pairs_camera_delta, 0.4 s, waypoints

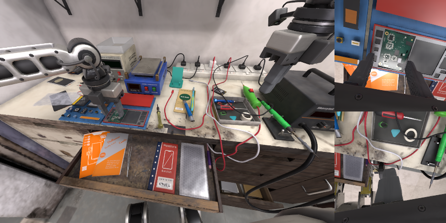R 257 -62 288, 0 71 71, 95 -22 22, 0. L -206 4 426, 0 71 71, 99 10 -10, 54. Base. Head -8 45. Camera 431, 0 -71 -71

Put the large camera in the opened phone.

R: position x=+0 y=+0 z=+0 grip=+1 | L: position x=-91 y=-19 z=-2 rotation rx=-0.1 ry=+0.0 rz=+0.0 grip=-38 | base forward=+0 left=+0 turn_left=+0.0
